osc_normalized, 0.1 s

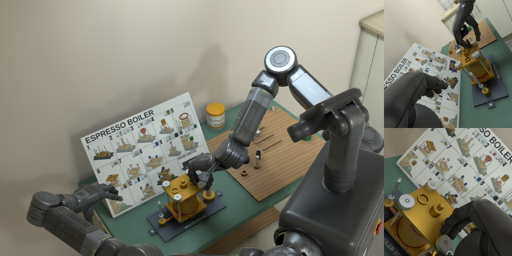R 442 -86 152, 3 0 -100, 99 -12 3, 26, tips 15 26 124, 24 67 125, 6 68 125, -10 41 66, -21 39 59. L 596 194 208, -4 -28 -96, 10 95 -28, 96, tips 15 12 123, 21 -106 124, 4 -106 125, -13 -107 122, -28 -104 102. Base. Camera -147 727 1281, 45 -60 -66, -83 -56 -6

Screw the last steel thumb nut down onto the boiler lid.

[0.003, 0.003, 0.003, -0.001, 0.001, -0.005, 0.63, 0.000, 0.008, 0.000, 0.000, -0.006, 0.000, 0.000, -0.009, 0.000, 0.000, 0.000, 0.000, 0.000, 0.000, 0.000, 0.000, 0.000, 0.000, 0.000, 0.000, 0.000, -1.00, 0.000, 0.000, 0.000, 0.000, 0.000, 0.000, 0.000, 0.000, 0.000, 0.000, 0.000, 0.000, 0.000, 0.000, 0.000, 0.000, 0.000, 0.000]
